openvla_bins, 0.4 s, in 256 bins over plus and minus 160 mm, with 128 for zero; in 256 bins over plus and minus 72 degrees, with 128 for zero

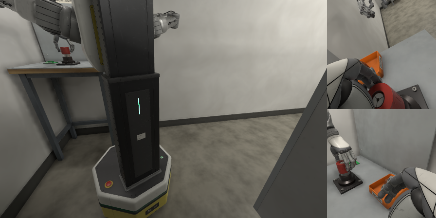R -417 -525 1013, -45 90 -1, -69 -33 64, 66, tips 12 10 134, 25 92 135, 7 92 135, -11 44 71. L -773 -462 1025, -3 91 42, -89 17 -42, 64, tips 12 -11 134, 25 -91 135, 7 -91 136, -11 -91 132. Base. Camera 1022, 1 -90 -43

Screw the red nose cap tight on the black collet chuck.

128 128 128 128 128 128 164 128 128 128 128 128 128 128 128 128 128 128 128 127 128 128 129 60 96 155 128 128 128 128 128 128 128 128 128 128 128 128 128 128 128
